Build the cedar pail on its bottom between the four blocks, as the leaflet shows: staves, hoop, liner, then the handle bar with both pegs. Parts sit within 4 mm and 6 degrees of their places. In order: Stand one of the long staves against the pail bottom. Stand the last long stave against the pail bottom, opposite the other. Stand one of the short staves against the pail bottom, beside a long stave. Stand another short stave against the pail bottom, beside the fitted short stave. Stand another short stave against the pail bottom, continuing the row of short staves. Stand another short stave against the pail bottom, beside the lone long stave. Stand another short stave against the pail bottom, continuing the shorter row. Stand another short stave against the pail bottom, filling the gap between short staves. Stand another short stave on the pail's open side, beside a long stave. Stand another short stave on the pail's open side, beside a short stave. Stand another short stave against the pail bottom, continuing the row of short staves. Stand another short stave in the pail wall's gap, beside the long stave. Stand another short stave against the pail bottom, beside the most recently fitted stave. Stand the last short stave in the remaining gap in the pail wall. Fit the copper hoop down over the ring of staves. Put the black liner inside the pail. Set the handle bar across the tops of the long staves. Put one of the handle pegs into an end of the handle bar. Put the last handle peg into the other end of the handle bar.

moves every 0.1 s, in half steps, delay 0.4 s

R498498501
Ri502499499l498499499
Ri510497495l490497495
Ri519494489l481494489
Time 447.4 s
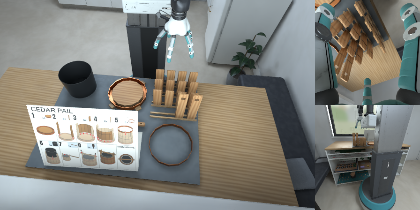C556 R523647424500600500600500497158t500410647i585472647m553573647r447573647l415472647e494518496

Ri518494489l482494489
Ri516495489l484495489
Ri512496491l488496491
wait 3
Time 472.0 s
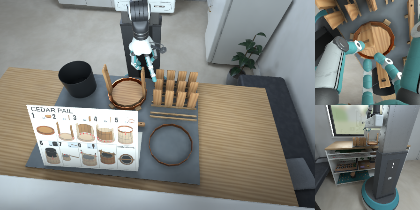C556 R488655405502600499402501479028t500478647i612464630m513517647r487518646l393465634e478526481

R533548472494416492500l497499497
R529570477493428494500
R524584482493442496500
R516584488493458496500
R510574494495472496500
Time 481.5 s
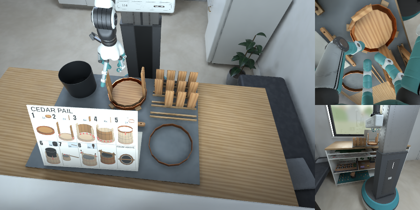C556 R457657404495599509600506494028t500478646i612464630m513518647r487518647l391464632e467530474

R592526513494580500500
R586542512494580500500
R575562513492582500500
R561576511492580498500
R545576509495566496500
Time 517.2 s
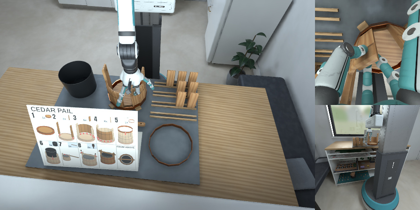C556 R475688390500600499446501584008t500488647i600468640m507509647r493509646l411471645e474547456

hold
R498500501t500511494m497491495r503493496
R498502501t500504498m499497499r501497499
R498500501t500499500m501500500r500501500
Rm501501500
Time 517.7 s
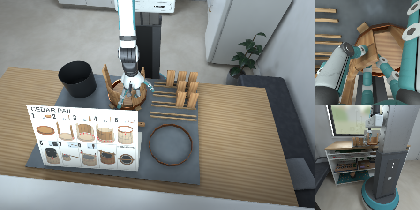C556 R475692391500600499446501584008t500488647i600468640m507509647r493509646l411471645e474549454

R497498503t500499500r499501500
R499494504m501501500
R499484502498498499500t500497499m502502499r498502499
R499470502500492500500t500493499i504499497m505506499r496505499l492497496
R499450504500484500500t500492500i508497493m505507500r495506500l485495491
R503430505500474500500t500495500l482494489
R511412511499458502500i506498495l486495490
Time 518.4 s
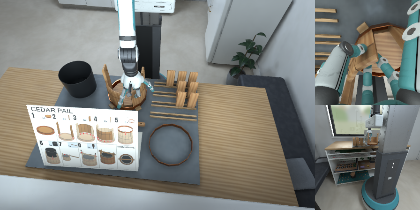C556 R475692391500600499446501584012t500485647i600468640m508511647r492511647l411471645e474549454

R522400519499442502500i506498495l490497492
R537400529500430500500
R551410539502420501500i510497491
R568430552502410501500
R580452562502406501500i507498494
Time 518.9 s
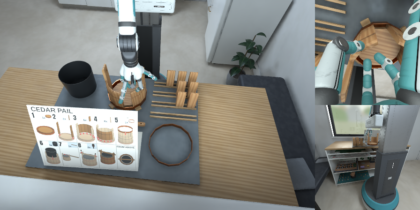C556 R476677392500600499429501570028t500478646i603466637m513518647r487517646l393465634e475539463

R587474568502404501500
R591496569502404499500
R587520566502404499500
R580540562502404501500
R566560554502408501500
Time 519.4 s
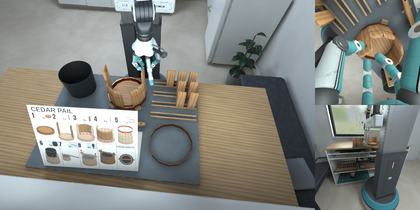C556 R493655404500600498400500498028t500478646i611464631m513518647r487517646l392465634e480526481

R553574542502412499500
R537576529501426498500
R525570522501440498500i499500500
R512554516501456498500
R504538509501472498500
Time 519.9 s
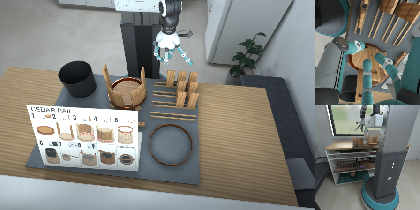C556 R516662421499600499441499419028t500478646i613463629m513518647r487517646l392465634e489525485

R501520504
Ri501500500
R498498501498500499500i500500501
Ri500500501
hold
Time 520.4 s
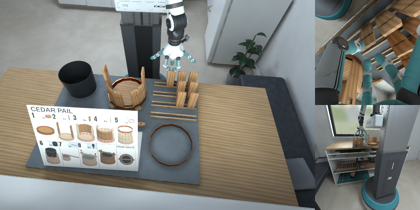C556 R522679426500600500487500401028t500478646i612463629m513518647r487517646l392465634e497532477

R499500502t500501500m498498499r501499500l495498495
R499512502t500504500m497495499r503496500
R499524504
R497534503t500504500m497496500r503496500
R498538501500498500500t500504500m497497500r503496500
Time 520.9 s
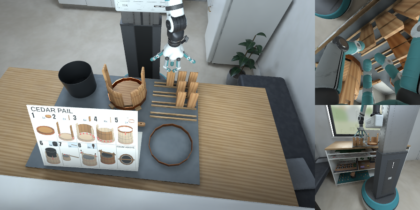C556 R522681426500600500490500400028t500478646i612463630m513518647r487517646l392465634e497533476

R498536501t500504500m497497500r503496500
R498530501t500505500m497496500r503496500
R499516502t500505500m497496500r503496500
Rt500501500m497496500r501499500
R497498503t500503498m499498498r502497498l497499497
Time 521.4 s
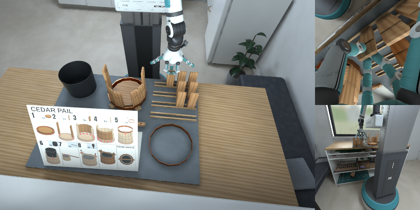C556 R523688426500600500491500400017t500483646i611464631m510513646r490513647l391465632e499537471

Rt500508495i499500501m497495496r505494495l499500499
Rt500513492i496501503m495492493r507491493l502501502
R499496502t500513492i493502506m494491493r507490493l505501504
R499488502i494502505m494491494l506502504
R498478501i494502505l505502504
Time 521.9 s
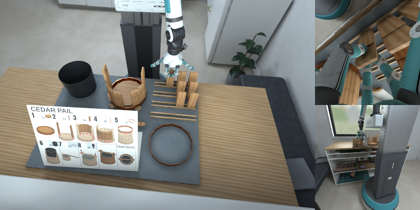C556 R523693426500600500491500400010t500485647i611464631m507510647r492510647l391465632e501540469

R498460501i494502504l506502504
R498440501i495502503l506502504
R498414501500502500500
R496396501500504500500i495502503r506490494l504501503
R491382493500510500500i493502504l504501502
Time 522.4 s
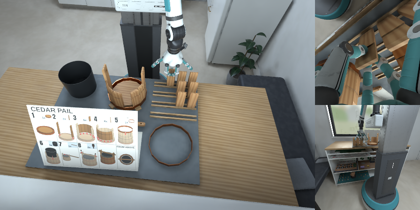C556 R523690426500600500491500400008t500487646i604466637m507509646r494509646l397467638e500538470

R487376486502520501500l502501501
R478382475502536501500t500512493i495502503l499500499
R467396464502552501500i496501502l501500500
R456416450500566500500
R448436440500580500500l503501502
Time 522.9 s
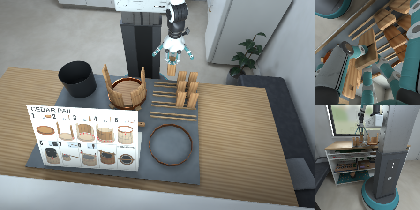C556 R522666425500600499487500401007t500487646i596469642m507509646r494509646l404469642e492526485

R444456434500590500500i498501500l504501502
R441474429500594500500
R441486429500596500500l501500500
R440494431499596502500l501501500
R440496433499596502500
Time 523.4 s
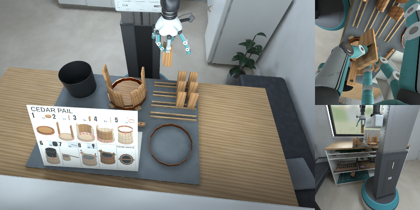C556 R514641415501600500445500417007t500487646i590470645m507509646r494509646l406469643e484521494

R437498437500596500500
R435498442498596499500
R433498450499596502500
R431500464499596502500
R427506477498594501500
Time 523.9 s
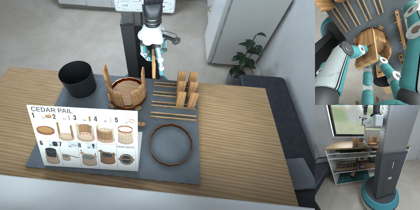C556 R497636393500600500400500503007t500487646i589471645m507509646r494509646l410471645e480526482

R432524491498584501500
R440544500500572500500
R451568505500556500500
R462588508499540502500
R477608508499522502500
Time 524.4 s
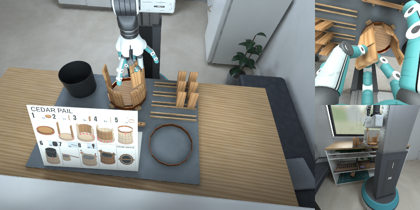C556 R478637380500600500442500581007t500487646i589471645m507509646r494509646l410471645e475531473

R490616506498510499500r505489493l501500500
R497606503
R499586504
R499562504
R499542504
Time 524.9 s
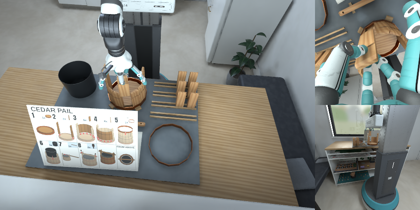C556 R466659381500600501486499599007t500487646i589471645m507509646r494509646l410471645e470538464

R499520502
hold
hold
hold
R498502508
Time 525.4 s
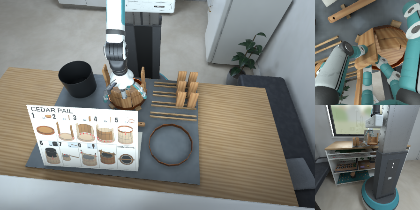C556 R466681381500600500487500599007t500487646i589471645m507509646r493509646l411471645e470548455

R498506516498498499500
R495508524499496498500
R494508529499498498500
R495512524
R498512514
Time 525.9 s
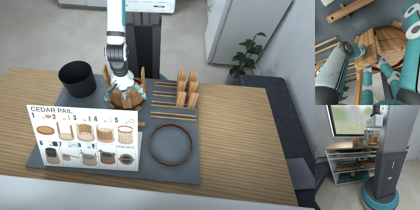C556 R466682382500600500487500599007t500487646i589471645m507509646r493509646l411471645e470548455

R498508506
hold
hold
hold
R499496502502498499500
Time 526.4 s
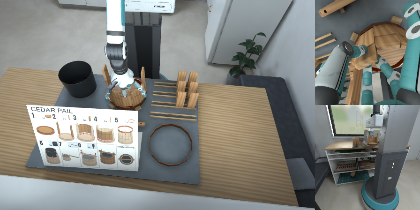C556 R465686387501600499486501599007t500487646i589471645m507509646r493509646l411471645e469547456

R499498502
R499508502502498499500
R499516502
R498520501
R498522501
R499516502
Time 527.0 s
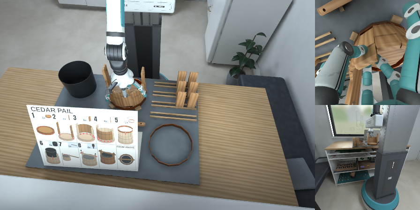C556 R466686387502600500485500599007t500487646i589471645m507509646r493509646l411471645e469547456

R499508502
R499504502
Rm495492495
hold
hold
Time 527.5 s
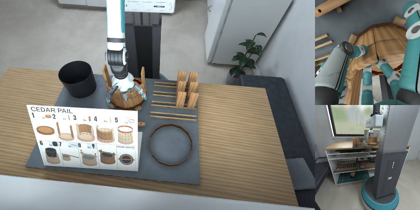C556 R466691387502600501484499599007t500487646i589471645m506509646r493509646l411471645e468551453

Rt500506497m498496498r503495497
R499500504t500499500m500499500r500499500
Rm500501500r500501500
R498498501m500501500r499501500
R498496501t500500499m501501499
R499494502t500499499i502499499m501501499r499501499l498499499
R499484502498498499500t500495500i506498497m504505500r496505500l494498497
R499472502500494500500t500491500i514495492m505507500r494508499l488496494
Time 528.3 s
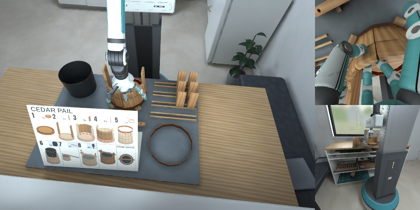C556 R466692387502600501484500599010t500485646i589471645m507510646r493510647l411471645e468551453

R505452504499484502500t500494501i514496492m505506501r495507500l483494490
R516436502499470502500i515495490l485495490
R529422502499454502500i511496492r499501501l489496491
R543416504499440502500i508497494l493498494
R561422505501428502500i505499496
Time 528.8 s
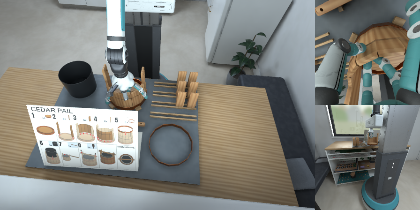C556 R466689387502600501482500598020t500480646i594469642m510514646r490514646l406469642e469549454

R576436505501416502500
R591454503503410503500
R601470503503406503500i501499498
R605486505503406503500
R604494506505406504500i503499497
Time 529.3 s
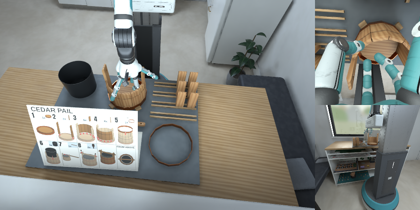C556 R476669387499600500438499578028t500477647i612463630m513518646r487518647l388464630e474538464

R602502506505406504500i502499498
R598510507506406502500
R588518504506406502500i503499497
R578528503508406502500
R565540504510408503500
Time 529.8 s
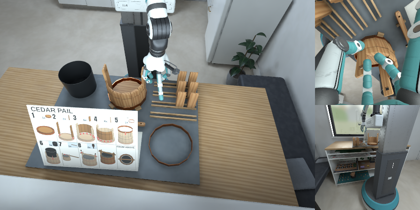C556 R501662388495600501401495509028t500477647i610464632m513518646r487518647l387464630e487537467

R553548504510412503500i503499497
R538548505508424500500
R526544503506438500500
R512534501504454499500
R505524504502468501500
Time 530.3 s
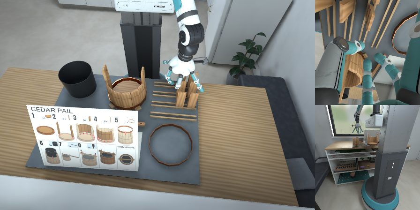C556 R526667389490600501432495427028t500477647i611464631m513518646r487518647l387464630e500545463

R501512502500484500500
hold
hold
hold
R497508503t500504500i501500499m498498500r503497500
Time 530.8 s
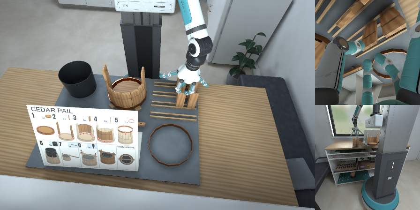C556 R535680390488599502489500401028t500477647i611464631m513518646r487518647l388464630e506553459

R497518503t500505500m497496500r503496500
R497524503t500505500r503496500
R498526501t500505500i502499498m497496500r503495500
R498526501t500505500m497496500r503495500
R498520501t500505500m497496500r504495500
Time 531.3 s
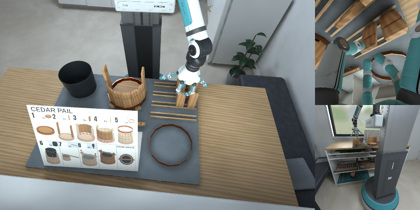C556 R535682390488599501491500400025t500479647i611464631m512517647r488517647l388464630e506554459

R499510504t500506500m497496500r504495500
R499502504t500501500m497496500r501499499
Rt500504498m499498499r502496498
Rt500508495i499501501m496494496r505492495l502500501
Rt500514492i496502503m494491493r507489493l505501504
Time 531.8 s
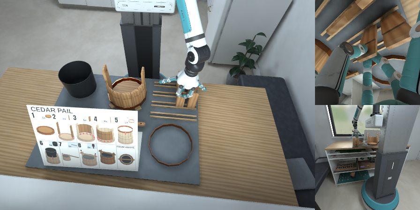C556 R535689389488599501490500400011t500486647i611464631m508512647r492511648l388464630e507558456

R498496501t500514491i493502506m494490493r507489492l506502505
R498488501t500515491i494502505m494490493l506502505
R497478503i496501503r507489493l506502505
R497458503500498500500t500514492i497501502l506502505
R498438501500496500500i497501502l506502504
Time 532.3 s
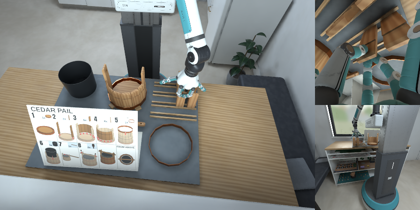C556 R535689390488599501490500400008t500488647i607465634m507510646r493509647l391464632e508558456

R499414502500494500500l506502504
R499394502501492498500l505502504
R499378502501490498500r506489493l506502504
R495370503502490501500l504501502
R493366504502488501500l500500499
